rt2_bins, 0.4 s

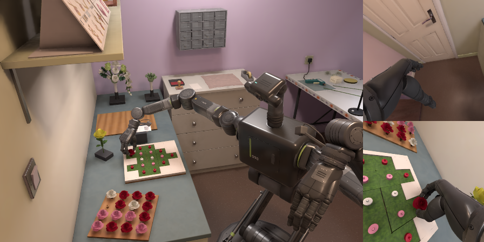R 369 -698 57, -1 0 -100, 98 18 -1, 35, tips 15 20 124, 23 68 125, 6 72 125, -10 41 61, -21 40 56. L 453 330 420, 0 0 -100, -100 0 0, 96, tips 15 12 123, 21 -106 124, 4 -106 125, -13 -107 122, -28 -104 102. Base. Camera 1027 518 973, -58 -66 -48, -75 67 -3

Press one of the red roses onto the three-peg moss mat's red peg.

0 128 128 130 128 128 128 202 128 128 128 128 128 128 128 128 128 128 128 128 128 128 127 128 127 128 128 128 128 0 128 128 128 128 128 128 128 128 128 128 128 128 128 128 128 128 128 128
